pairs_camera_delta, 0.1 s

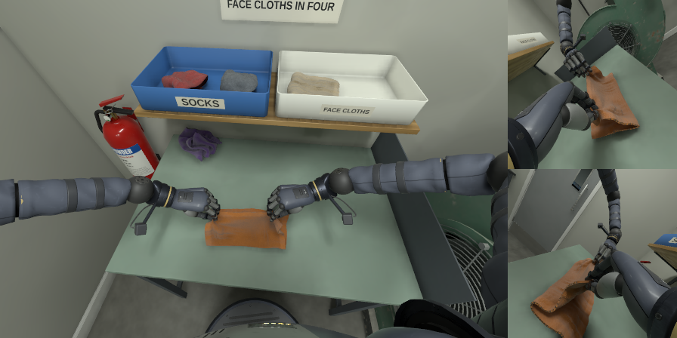R 61 145 626, -50 61 62, -85 -18 -50, 0, tips 14 40 125, 21 51 126, 4 50 127, -13 47 121, -28 49 110. L -133 151 647, 35 57 74, -94 24 26, 0, tips 16 -45 122, 20 -58 126, 3 -53 124, -12 -50 122, -27 -51 109. Base. Head -6 52. Camera 1487, 0 -62 -78

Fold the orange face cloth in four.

R: position x=+3 y=-5 z=+23 rotation rx=-0.1 ry=-1.4 rz=-2.1 thumb thumb_x=+7 thumb_y=+39 thumb_z=-22 index index_x=-2 index_y=-20 index_z=-9 middle middle_x=+1 middle_y=-14 middle_z=-9 ring ring_x=+0 ring_y=+0 ring_z=+0 little little_x=+0 little_y=+1 little_z=+0 | L: position x=+2 y=-5 z=+18 rotation rx=+0.0 ry=-0.5 rz=+0.9 grip=+1 thumb thumb_x=+3 thumb_y=-28 thumb_z=-16 index index_x=+0 index_y=+23 index_z=-10 middle middle_x=+1 middle_y=+8 middle_z=-4 ring ring_x=+0 ring_y=+0 ring_z=+0 little little_x=+0 little_y=-1 little_z=+0 | base forward=+0 left=+0 turn_left=+0.0 | head pan=-0.1 tilt=-0.1
